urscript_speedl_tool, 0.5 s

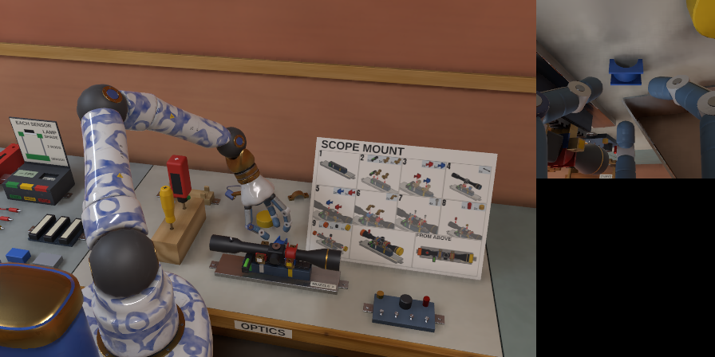R -4 858 1008, 41 88 -23, 81 -23 54, 46, tips 0 -31 146, 27 15 147, -27 16 146. Base. Camera 915, -2 57 82, 100 3 0

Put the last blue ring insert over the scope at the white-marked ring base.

speedl(in_tool([-0.002, 0.002, 0.067, 0.00, 0.02, 0.00]), a=5)
rq_move(173)
set_thumb([0.000, 0.000, 0.000])
set_index([0.000, 0.000, 0.000])
set_middle([0.000, 0.000, 0.000])
set_base([0.000, 0.000, 0.000])
